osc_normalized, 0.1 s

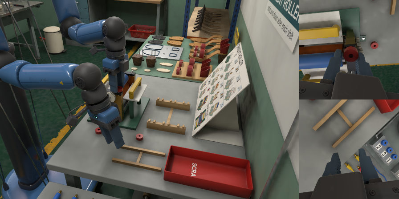R 521 -262 953, 29 0 -96, 83 -50 25, 39. L 446 -29 1007, 0 0 -100, -27 -96 0, 32. Base. Camera 745 -786 1467, -19 82 -54, 97 24 3

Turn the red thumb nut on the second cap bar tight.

[0.000, 0.000, 0.000, 0.000, 0.000, 0.000, 0.17, 0.006, -0.030, 0.002, 0.000, 0.000, 0.000, 0.34, -0.001, 0.002, 0.001]
